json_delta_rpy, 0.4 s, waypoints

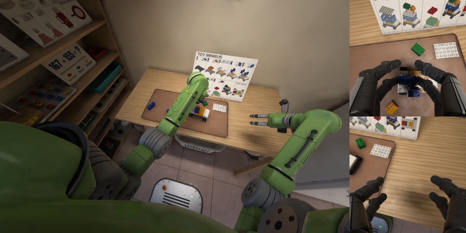R 555 -343 172, 55 14 -82, 25 -97 0, 88, tips 18 -52 147, 18 51 147, -18 51 147, -18 -51 147. L 653 10 143, 50 -8 -86, -16 -99 0, 24, tips 18 20 147, 18 -20 147, -18 -22 147, -18 22 147. Base. Head 15 56. Camera 103 17 702, 54 15 -83, 26 -96 0

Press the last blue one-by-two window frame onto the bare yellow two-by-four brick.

{"right": {"position": {"x": -0.2, "y": 0.1, "z": 0.1}, "rotation": {"roll": 0.1, "pitch": 0.0, "yaw": 0.0}, "grip": 0.70, "thumb": {"thumb_x": 0.0, "thumb_y": -0.1, "thumb_z": 0.0}, "index": {"index_x": 0.0, "index_y": 0.3, "index_z": 0.0}, "middle": {"middle_x": 0.0, "middle_y": -0.4, "middle_z": -0.1}, "ring": {"ring_x": 0.0, "ring_y": -0.3, "ring_z": 0.0}}, "left": {"position": {"x": 9.1, "y": -20.3, "z": -0.2}, "rotation": {"roll": -0.1, "pitch": -0.3, "yaw": 1.1}, "grip": 0.20, "thumb": {"thumb_x": 0.0, "thumb_y": -0.1, "thumb_z": 0.3}, "index": {"index_x": 0.0, "index_y": 0.3, "index_z": -0.3}, "middle": {"middle_x": 0.0, "middle_y": 7.4, "middle_z": -1.9}, "ring": {"ring_x": 0.0, "ring_y": -8.0, "ring_z": -2.0}}, "base": {"forward": -0.2, "left": 0.1, "turn_left": 0.0}}
